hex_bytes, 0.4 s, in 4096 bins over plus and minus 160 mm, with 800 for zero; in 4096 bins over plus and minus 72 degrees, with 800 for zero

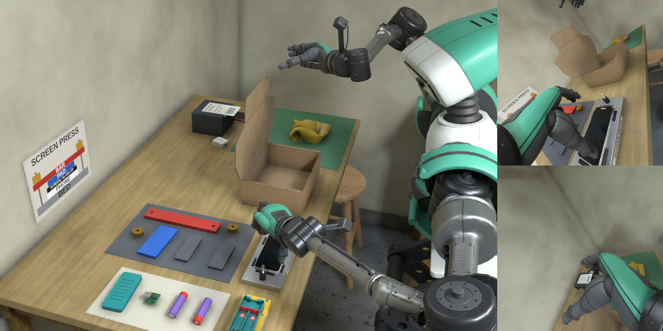R 113 467 1352, -92 30 27, 27 -4 96, 96, tips 15 -12 123, 21 106 124, 4 106 125, -13 107 122, -28 104 102. L 71 754 964, -15 91 39, 32 42 -85, 96, tips 15 12 123, 24 -105 124, 6 -106 126, -10 -40 66, -21 -39 60. Base. Camera 826, 1 51 86, 100 -2 0

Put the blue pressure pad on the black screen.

8008008008008008000008008008008008008008008008008008008008008008007637A48317E07E67BE1F280274B81A80889D80D7FF876801800800800800800800800800800
